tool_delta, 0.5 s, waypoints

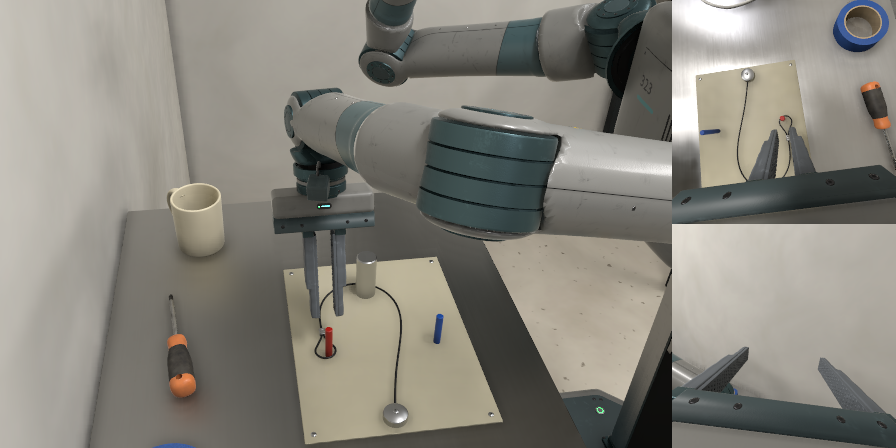R -63 268 978, -80 7 -59, -58 14 80, 128. L -8 663 708, 4 96 -28, -99 0 -14, 20. Camera 727, 0 59 80, 100 -1 0

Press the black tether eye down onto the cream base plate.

R500500500500500500500 L532472429500500500500
